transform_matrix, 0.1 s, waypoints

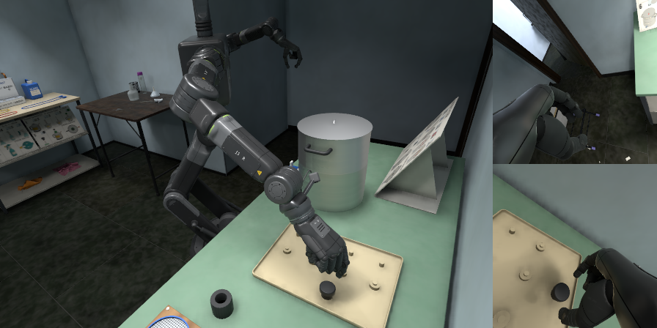R 290 -777 91, -1 1 -100, 74 -68 -1, 35, tips 15 12 124, 15 81 125, 7 44 74, -10 40 66, -21 39 60. L 384 329 340, 0 0 -100, -100 0 0, 26, tips 15 -26 124, 24 -67 125, 6 -67 125, -10 -41 66, -21 -39 60. Base. Camera 144 -1261 641, -3 88 -48, 100 -2 -8
right matrix: 0.678 0.735 -0.008 0.290 0.735 -0.678 0.008 -0.777 0.001 -0.011 -1.000 0.091; gripper: 0.035; thumb: 0.015 0.012 0.124; index: 0.015 0.081 0.125; middle: 0.007 0.044 0.074; ring: -0.010 0.040 0.066; little: -0.021 0.039 0.060
left matrix: 0.003 -1.000 0.001 0.384 -1.000 -0.003 -0.002 0.329 0.002 -0.001 -1.000 0.340; gripper: 0.026; thumb: 0.015 -0.026 0.124; index: 0.024 -0.067 0.125; middle: 0.006 -0.067 0.125; ring: -0.010 -0.041 0.066; little: -0.021 -0.039 0.060
base: 0.000 0.000 0.000

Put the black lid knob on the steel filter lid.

right matrix: 0.679 0.734 -0.004 0.292 0.734 -0.679 0.003 -0.791 -0.001 -0.005 -1.000 0.083; middle: 0.006 0.044 0.073
left matrix: -0.005 -1.000 0.006 0.383 -1.000 0.005 0.006 0.330 -0.006 -0.006 -1.000 0.340; index: 0.024 -0.068 0.125; little: -0.021 -0.039 0.059
